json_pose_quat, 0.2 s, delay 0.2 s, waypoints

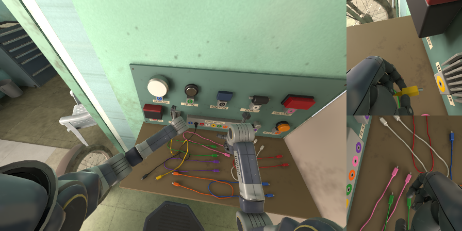R 479 -201 162, 49 43 -76, -17 -81 -56, 25, tips 17 19 106, 16 75 108, 6 43 74, -10 41 66, -21 39 59. L 551 72 91, 51 -33 -79, 7 -90 42, 2, tips 17 -34 107, 18 -56 111, 7 -45 63, -10 -43 56, -23 -42 50. Base. Camera 110 11 758, 64 10 -76, 15 -99 0
{"right": {"position": [0.479, -0.201, 0.162], "rotation": [0.267, -0.926, 0.156, -0.218], "gripper": 0.025, "thumb": [0.017, 0.019, 0.106], "index": [0.016, 0.075, 0.108], "middle": [0.006, 0.043, 0.074], "ring": [-0.010, 0.041, 0.066], "little": [-0.021, 0.039, 0.059]}, "left": {"position": [0.551, 0.072, 0.091], "rotation": [0.200, 0.942, 0.093, 0.252], "gripper": 0.002, "thumb": [0.017, -0.034, 0.107], "index": [0.018, -0.056, 0.111], "middle": [0.007, -0.045, 0.063], "ring": [-0.010, -0.043, 0.056], "little": [-0.023, -0.042, 0.050]}, "base": [0.000, 0.000, 0.000]}

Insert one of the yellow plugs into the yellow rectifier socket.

{"right": {"position": [0.479, -0.200, 0.162], "gripper": 0.026, "thumb": [0.016, 0.019, 0.107], "middle": [0.007, 0.044, 0.073], "little": [-0.021, 0.039, 0.058]}, "left": {"position": [0.567, 0.072, 0.092], "rotation": [0.200, 0.943, 0.090, 0.250], "gripper": 0.000, "thumb": [0.019, -0.051, 0.097], "index": [0.022, -0.038, 0.098], "ring": [-0.010, -0.044, 0.056], "little": [-0.022, -0.042, 0.050]}, "base": [0.000, 0.000, 0.001]}
